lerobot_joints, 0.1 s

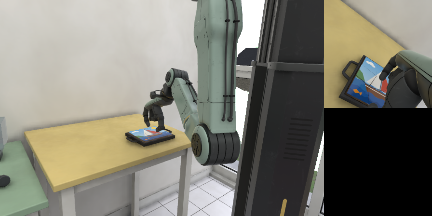R joints 65 -18 136 12 -82 -17, 275 -283 828, 0 -1 -100, 70 -72 1, 37, tips 20 18 136, 21 95 138, 8 53 83, -13 48 75. Torso joints 616. Camera 94 597 1138, 16 -96 -24, -98 -17 4
{"j1.pos": 65.4, "j2.pos": -18.3, "j3.pos": 136.0, "j4.pos": 11.7, "j5.pos": -82.2, "j6.pos": -17.5, "grip.pos": 32, "thumb_x.pos": 19.8, "thumb_y.pos": 18.2, "thumb_z.pos": 136.5, "index_x.pos": 20.9, "index_y.pos": 95.1, "index_z.pos": 137.7, "middle_x.pos": 8.1, "middle_y.pos": 53.2, "middle_z.pos": 82.6, "ring_x.pos": -13.3, "ring_y.pos": 48.3, "ring_z.pos": 74.8, "t1.pos": 615.5}

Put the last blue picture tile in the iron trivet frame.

{"j1.pos": 75.3, "j2.pos": -14.4, "j3.pos": 138.8, "j4.pos": 17.2, "j5.pos": -91.1, "j6.pos": -23.9, "grip.pos": 39, "thumb_x.pos": 19.9, "thumb_y.pos": 11.2, "thumb_z.pos": 147.9, "index_x.pos": 19.4, "index_y.pos": 98.8, "index_z.pos": 149.4, "middle_x.pos": 8.1, "middle_y.pos": 52.9, "middle_z.pos": 88.6, "ring_x.pos": -13.3, "ring_y.pos": 48.5, "ring_z.pos": 78.2, "t1.pos": 615.5}
